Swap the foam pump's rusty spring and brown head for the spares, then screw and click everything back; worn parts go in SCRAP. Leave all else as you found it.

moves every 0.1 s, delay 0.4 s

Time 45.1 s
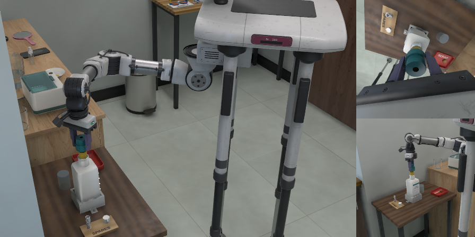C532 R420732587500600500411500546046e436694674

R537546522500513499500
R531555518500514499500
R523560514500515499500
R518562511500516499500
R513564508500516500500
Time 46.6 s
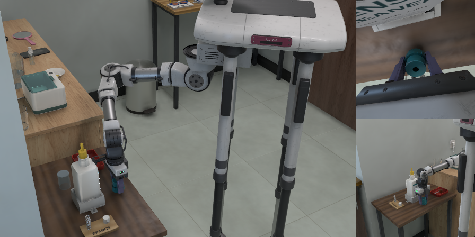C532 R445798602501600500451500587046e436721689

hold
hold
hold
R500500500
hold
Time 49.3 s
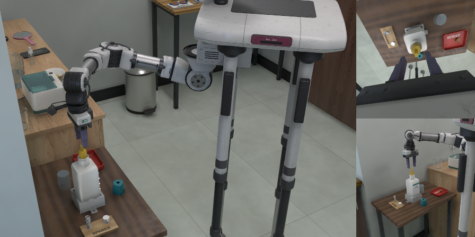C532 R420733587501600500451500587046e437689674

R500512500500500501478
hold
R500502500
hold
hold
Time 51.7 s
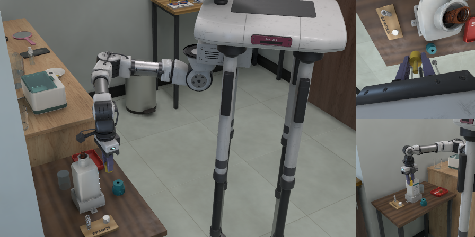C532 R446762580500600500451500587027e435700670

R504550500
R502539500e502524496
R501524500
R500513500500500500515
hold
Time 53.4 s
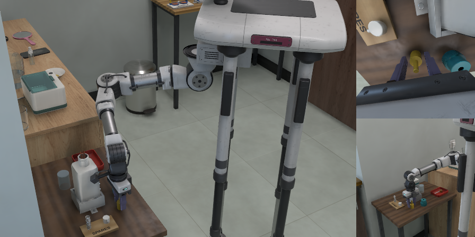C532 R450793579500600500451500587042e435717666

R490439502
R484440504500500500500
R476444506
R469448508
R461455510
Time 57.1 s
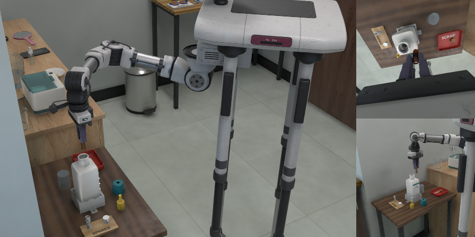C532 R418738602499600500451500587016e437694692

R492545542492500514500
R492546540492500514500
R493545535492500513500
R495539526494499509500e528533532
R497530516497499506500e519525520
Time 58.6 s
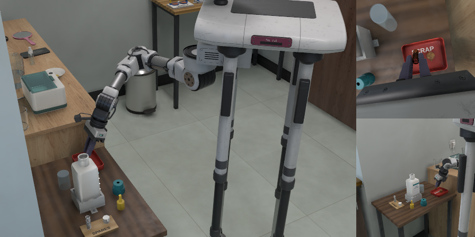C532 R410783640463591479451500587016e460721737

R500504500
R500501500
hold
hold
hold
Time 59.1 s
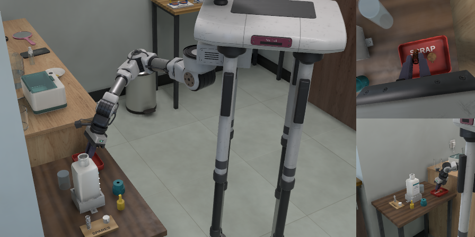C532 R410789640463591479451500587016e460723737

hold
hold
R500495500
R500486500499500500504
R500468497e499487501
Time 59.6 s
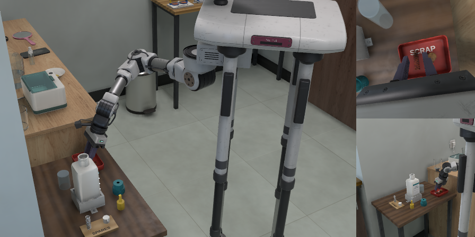C532 R410789640463591479451500587033e460723737

R500453494
R502444486
R503442478
R505445468501500500500
R505450461e475472466
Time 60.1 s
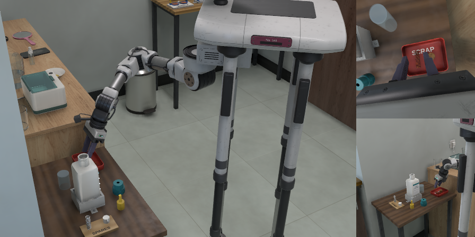C532 R410774638463590479451501587037e460718737

R507457453e473478458
R508463448
R509471443500500501500
R509478440
R510487437500500500500
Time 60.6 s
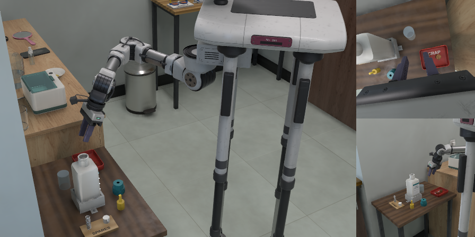C532 R413747619463591479451500587037e448702723

R510494437500500499500
R511503437502500496500
R512511438504500493500e493505430
R512521441506500490500e497514431
R512530445507500488500
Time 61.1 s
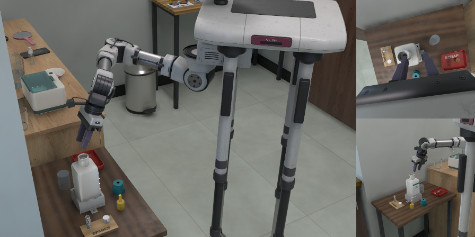C532 R418739590464591480451500587037e438694692

R511540452507500487500
R510547459507500488500
R508555470507500488500
R506558479506500489500
R503552488504500492500
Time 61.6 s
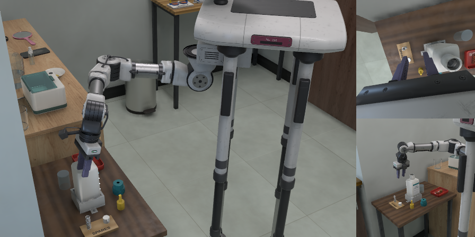C532 R424751560482598490451500587037e437700656

R502540495503500495500
R501523499
R500508500500500499500
R499500500
hold
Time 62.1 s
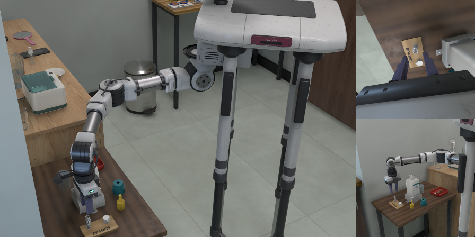C532 R427779550500600500451499587037e442714639

hold
hold
R499511500
R498520499
R498520499
R499512499
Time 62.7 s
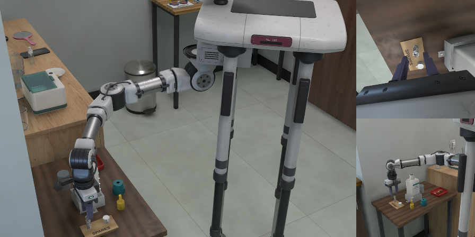C532 R426780550500600500451500587037e442715639

R500505500
hold
hold
R500500500500500500476
hold
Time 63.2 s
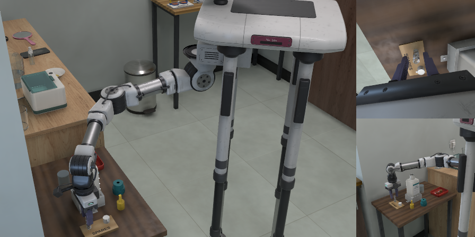C532 R426787549500600500451500587037e443719638

hold
hold
hold
hold
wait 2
R500490500
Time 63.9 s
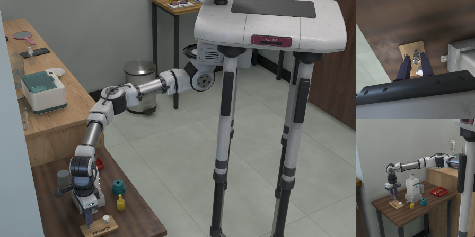C532 R426787549500600500451500587016e443719638

R500477501
R499459502
R499446504
R498439509
R497439515
R495441522
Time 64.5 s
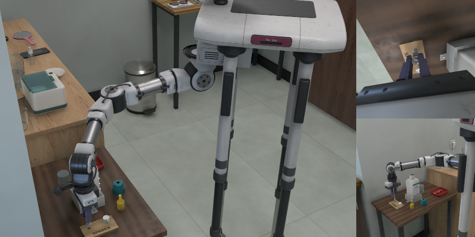C532 R426781550500600500451500587016e442714639

R495444529e494475527
R494449537e493478534
R492456544e493480540
R491466550e493485545
R491479553e495486549
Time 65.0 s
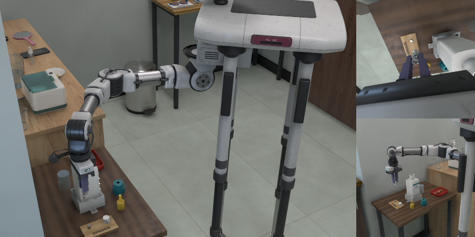C532 R424747559499600499451500587016e439699648

R492494544e498487543
R495506530e500492531
R498508514
R498504505
hold
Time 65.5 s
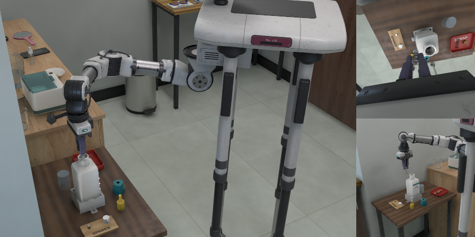C532 R421731582499600499451500587016e437690671

R500500500
R500502499
R500513499
R500525500500500499500
R500525501
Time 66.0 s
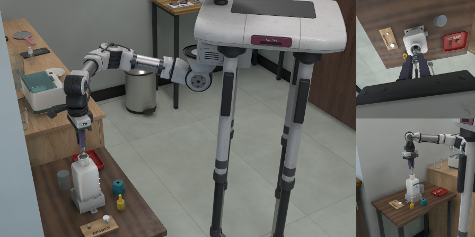C532 R420734587499600500451500587016e437690675

R500518500
R501512500
R501509500500500500517
hold
hold
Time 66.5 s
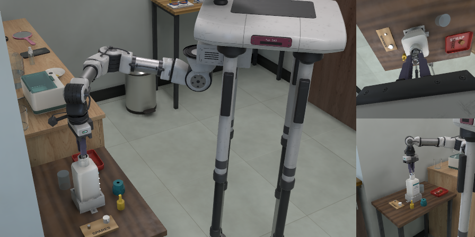C532 R419743587500600500451500587016e436694675

hold
hold
R499500500
hold
hold
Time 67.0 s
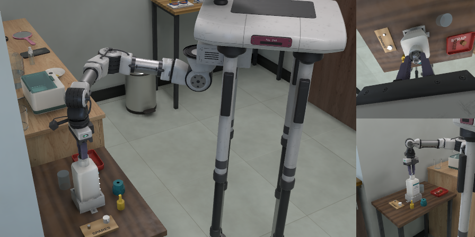C532 R420745587500600500451500587033e436695675

hold
R500490500
R502479499500500500514
R509475497
R519481495
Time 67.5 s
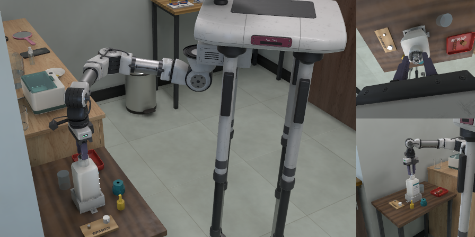C532 R420745587500600500451500587033e435695675

R533497491
R543514489
R545531488
R540542490
R533551491
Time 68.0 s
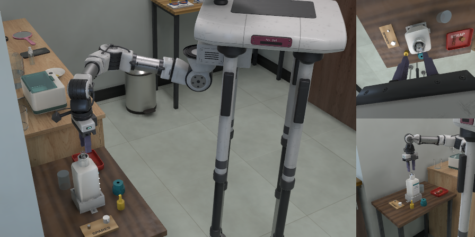C532 R427737585500600500451500587047e436691674

R527555493
R520557496
R514556497
R507547498
R503536499
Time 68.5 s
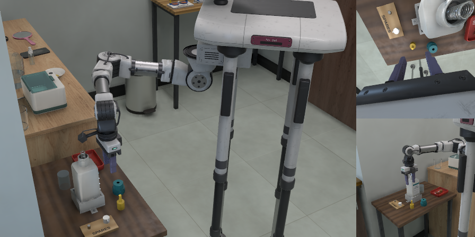C532 R447762579500600500451500587047e435700669

R501519500
R500507500
hold
hold
hold
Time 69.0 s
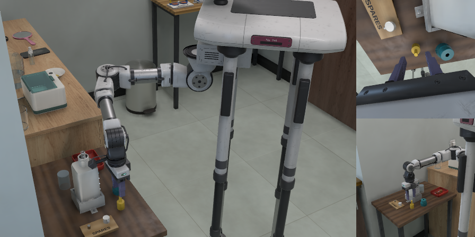C532 R450781578500600500451500587047e435710666

hold
R501513500
R501526501
R501533501
R500531500
R501523500
R501514500
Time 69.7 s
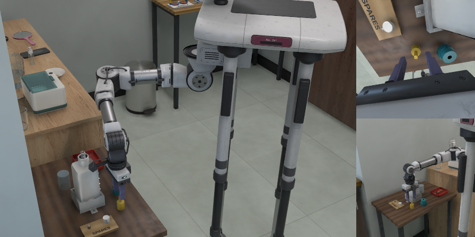C532 R450788579500600500451500587047e435713666

R500506500
hold
hold
R500499500500500500477
hold
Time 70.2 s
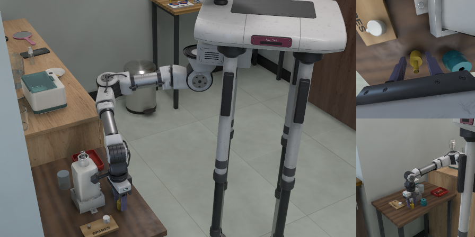C532 R450796579500600500451500587047e435718665

R500500500
hold
hold
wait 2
R500500500500500500496
hold
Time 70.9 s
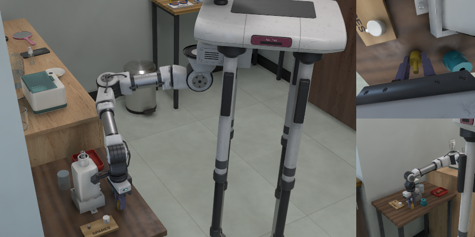C532 R450796579500600500451500587027e435718665

hold
R500496500
R500490500
R499475500
R498460500
R495448501e498476506
R492443502
R489442503
R485442503
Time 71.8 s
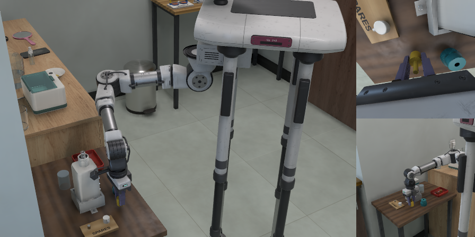C532 R450786579500600500451500587027e435713666

R481443504
R476445506
R470449508
R465453509
R461462510
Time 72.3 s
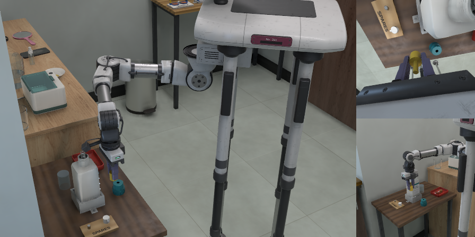C532 R444756580500600500451500587027e435698670

R459472510
R467489509
R478503506
R490507503
R497503501500501501500
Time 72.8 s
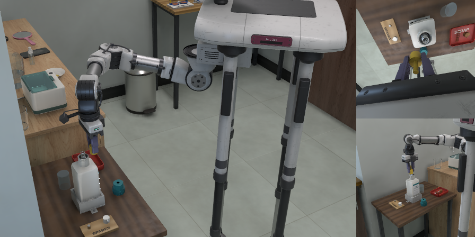C532 R426734586501600500451501587027e437689674

R500500500
hold
R500502500
R499510500
R499519500
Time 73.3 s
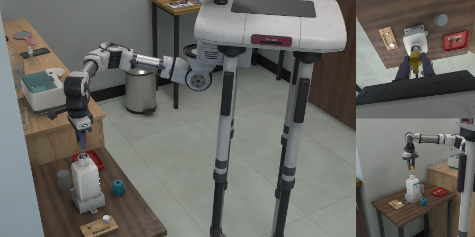C532 R420735587500600500451500587027e437689675

R499520500
R500516500
R500512500
R500508500500499500515
R500504500
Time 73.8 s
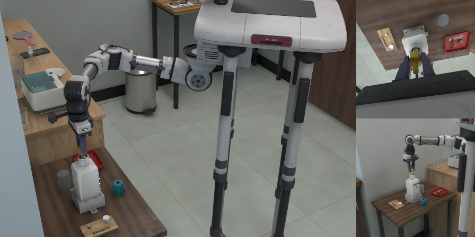C532 R419741587500600500452500587027e436692675

R500501500500500500500
hold
R500500500
hold
hold
